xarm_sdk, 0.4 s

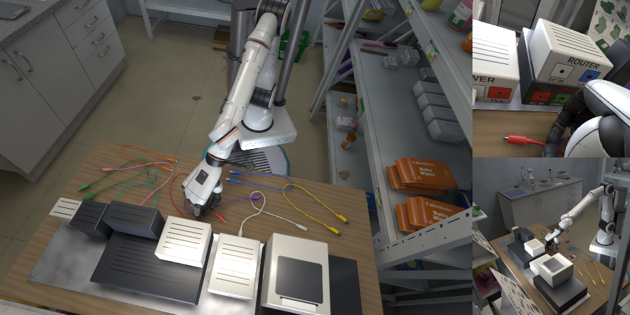R 523 -325 21, 12 8 -99, 56 -83 0, 0, tips 25 56 155, 27 75 157, 9 63 92, -14 60 82, -31 58 75. Base. Camera 844 -350 810, -54 18 -82, 23 97 5
arm.set_servo_cartesian([523.4, -324.6, 21.0, -179.8, -8.4, 33.7])
arm.set_gripper_position(0)
arm.move_thumb(24.7, 55.9, 155.4)
arm.move_index(26.6, 75.0, 157.3)
arm.move_middle(9.3, 63.1, 92.2)
arm.move_ring(-13.9, 59.6, 82.2)
arm.move_little(-30.6, 58.4, 74.5)
base.move(0.0, 0.0, 0.0)

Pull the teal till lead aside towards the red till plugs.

arm.set_servo_cartesian([519.2, -325.7, 12.9, -179.8, -8.4, 33.7])
arm.move_thumb(25.1, 60.7, 153.2)
arm.move_index(27.3, 70.8, 155.1)
arm.move_middle(9.3, 63.2, 93.9)
arm.move_ring(-14.0, 59.7, 82.0)
arm.move_little(-30.0, 58.3, 75.3)
base.move(-0.2, -0.2, 0.0)
